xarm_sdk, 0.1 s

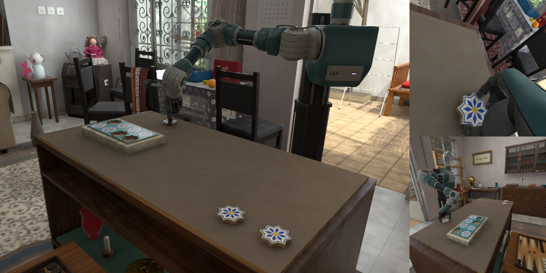R -22 -636 850, 0 0 -100, -99 -11 0, 30, tips 15 15 124, 15 77 125, 7 44 73, -10 40 65, -21 39 59. Base. Camera 1244 -551 1229, -94 5 -33, 4 100 3
arm.set_servo_cartesian([-21.9, -636.0, 849.7, 180.0, 0.0, -83.4])
arm.set_gripper_position(263)
arm.move_thumb(14.8, 15.4, 124.2)
arm.move_index(14.9, 76.7, 125.4)
arm.move_middle(6.5, 43.5, 73.3)
arm.move_ring(-10.0, 40.5, 65.4)
arm.move_little(-21.4, 39.2, 59.0)
base.move(0.0, 0.0, 0.0)

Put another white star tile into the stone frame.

arm.set_servo_cartesian([-21.0, -635.6, 858.1, 180.0, 0.0, -83.4])
arm.set_gripper_position(124)
arm.move_thumb(15.6, 28.6, 122.6)
arm.move_index(16.5, 65.5, 123.9)
arm.move_middle(6.5, 43.5, 70.9)
arm.move_ring(-10.0, 40.5, 62.9)
arm.move_little(-20.4, 40.2, 56.0)
base.move(0.1, 0.0, 0.0)
